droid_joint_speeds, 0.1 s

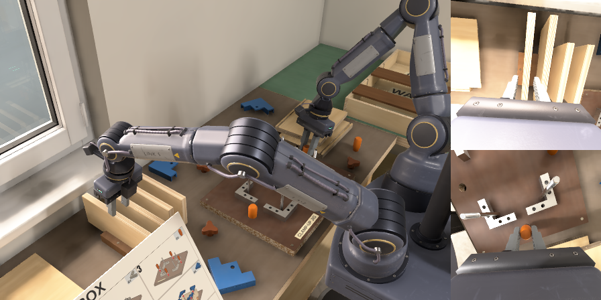R joints 15 28 20 120 -30 33 -48, 398 -154 65, 6 24 -97, 97 -26 0, 24. L joints 24 43 10 57 -25 64 -12, 616 435 141, 21 0 -98, 0 -100 0, 33. Torso joints 462. Base. Camera -67 907 908, 48 -64 -60, -80 -60 1

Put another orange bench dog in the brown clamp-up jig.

[-0.01, 0.06, -0.04, 0.00, -0.05, -0.06, 0.02, 0.91, 0.00, 0.00, 0.00, 0.00, 0.00, 0.00, 0.00, 0.70, 0.000, 0.000, 0.000, 0.00]
